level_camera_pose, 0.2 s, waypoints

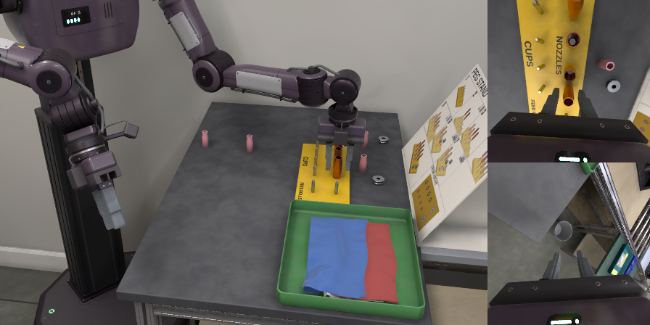R -235 601 812, 33 85 -42, 52 -53 -67, 31. L 232 723 1212, 0 100 0, 98 0 -18, 37. Base. Camera 1604, 0 51 86, 100 1 0
R441650453533585458552447433031 L558681553500600500598500482037 B500500500

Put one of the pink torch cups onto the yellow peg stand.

L558679553500600500598500482037
